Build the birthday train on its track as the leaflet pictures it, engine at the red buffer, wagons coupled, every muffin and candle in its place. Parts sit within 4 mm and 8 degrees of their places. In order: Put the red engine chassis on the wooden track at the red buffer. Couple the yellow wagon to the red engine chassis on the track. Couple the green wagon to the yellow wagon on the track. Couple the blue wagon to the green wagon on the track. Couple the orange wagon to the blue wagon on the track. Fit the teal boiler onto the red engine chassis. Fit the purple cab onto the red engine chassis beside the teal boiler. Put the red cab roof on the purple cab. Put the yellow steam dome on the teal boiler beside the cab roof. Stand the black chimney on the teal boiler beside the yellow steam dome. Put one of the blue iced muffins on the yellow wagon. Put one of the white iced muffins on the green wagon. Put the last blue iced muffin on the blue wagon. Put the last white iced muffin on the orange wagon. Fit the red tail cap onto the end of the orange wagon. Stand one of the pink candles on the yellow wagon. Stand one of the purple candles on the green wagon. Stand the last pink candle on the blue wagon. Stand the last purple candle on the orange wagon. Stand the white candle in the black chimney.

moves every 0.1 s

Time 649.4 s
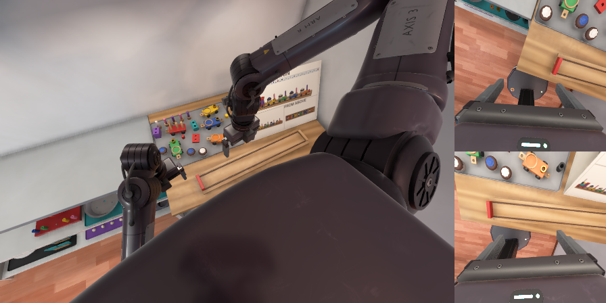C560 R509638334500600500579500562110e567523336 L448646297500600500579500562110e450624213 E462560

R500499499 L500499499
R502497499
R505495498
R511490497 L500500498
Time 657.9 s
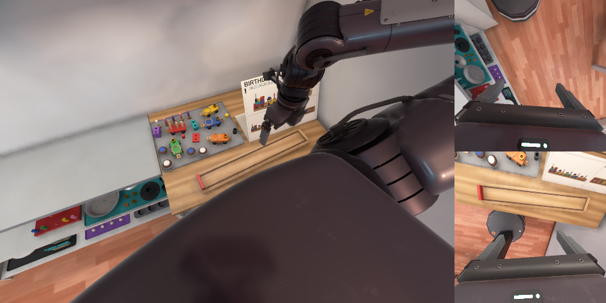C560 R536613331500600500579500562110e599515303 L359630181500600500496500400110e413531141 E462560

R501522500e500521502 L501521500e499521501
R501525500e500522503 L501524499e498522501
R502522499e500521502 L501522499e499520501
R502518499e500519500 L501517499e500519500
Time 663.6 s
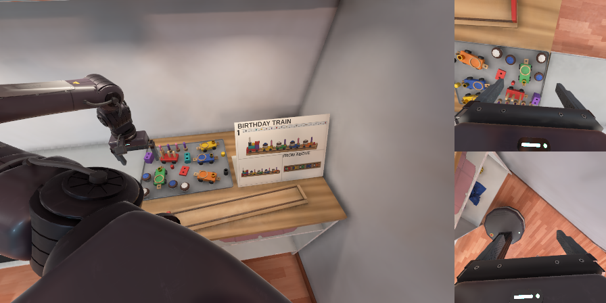C548 R601616213500600500576500435110e586519146 L418634357500600500401500483110e389534296 E540548

hold
hold
hold
hold
hold
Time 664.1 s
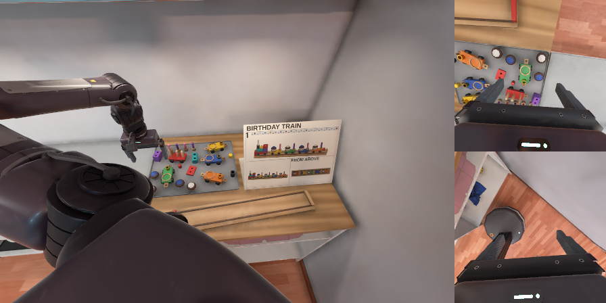C548 R600617210500600500574500433110e583519143 L422634360500600500401500487110e392535299 E542548

L501499501500504500460
L502499505500508500460
L504500511500516500460
L506500517500523500500
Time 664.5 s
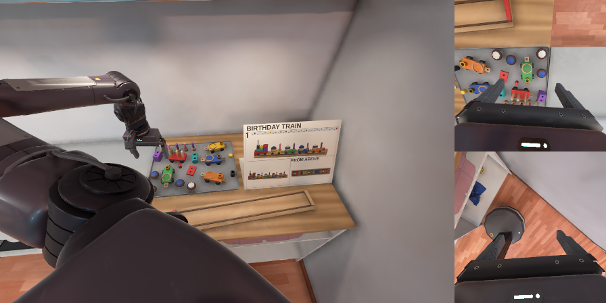C548 R600617210500600500574500433110e583519144 L424634364500600500400500505101e393535302 E542548

L509499523500531500460
L510499527500538500468
L511501530501541500500
L512503530501541500500
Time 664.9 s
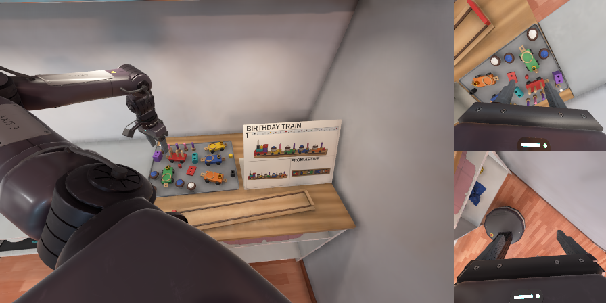C548 R600617210500600500574500433110e582519143 L428634376500600500419500559061e397539312 E542548

L512510530500542500500
L511518530500542500500
L511526530500541500500
L511532529501540500500
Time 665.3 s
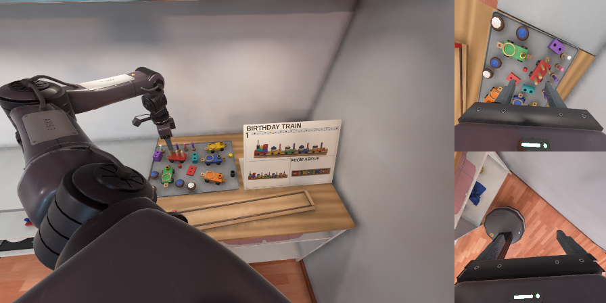C548 R600617210500600500574500433110e582519143 L433644390500600499469501595061e405551324 E542548

L510532524501535500500
L507527519501528500500
L505519512501519500500
L503511507501511501500
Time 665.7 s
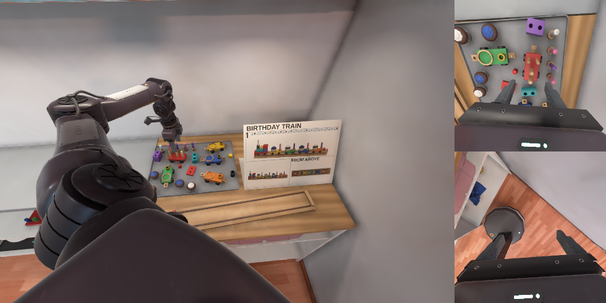C548 R600617209500600500574500433110e582519143 L436655397501600499504501600061e413563331 E542548

L501504502501505501500
hold
L500498499
hold
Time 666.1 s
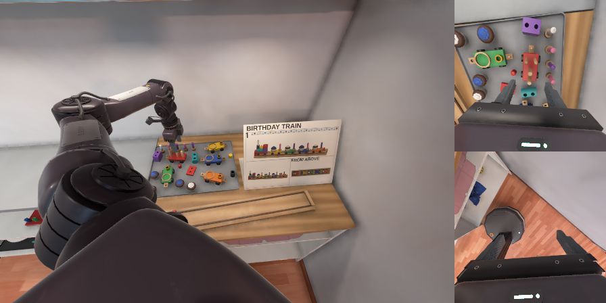C548 R600617209500600500574500433110e582519143 L436656398500600500509500600061e414564332 E542548

hold
hold
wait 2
L498502499
L496506499
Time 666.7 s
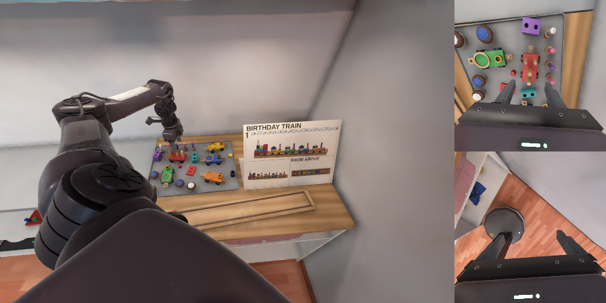C548 R600617209500600500574500433110e582519143 L436657398500600500508500600061e414565332 E542548

L493512498
L491516498
L492520498
L496522499
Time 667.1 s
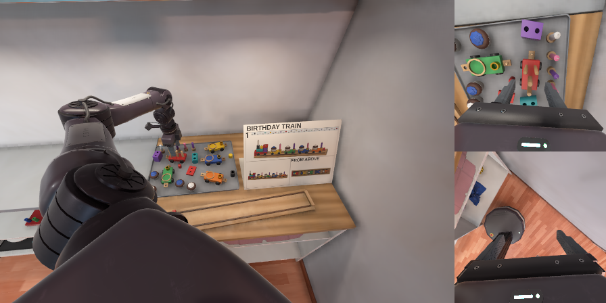C548 R600617209500600500574500433110e582519143 L433665398500600500508500600061e415567332 E542548

L498522499e508508504
L499521499
L500519499
L500518498
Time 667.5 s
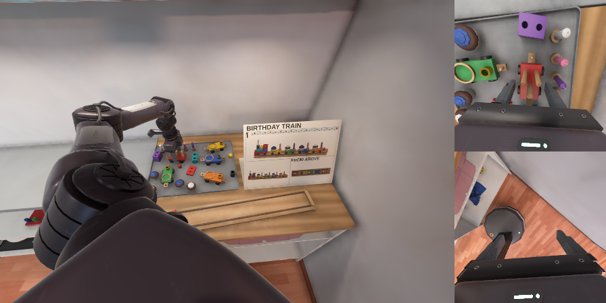C548 R600616209500600500574500433110e582519143 L432674398500600500508500600061e419571333 E542548

L500513499
L500508498
hold
hold
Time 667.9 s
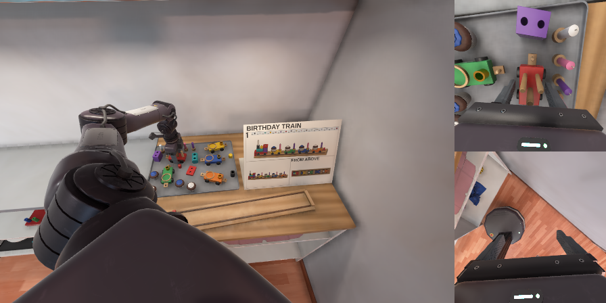C548 R600616209500600500574500433110e582519143 L432678398500600500508500600061e420573333 E542548

hold
L500499499500500499460
L500499499500500499460
L500499499500500500460
hold
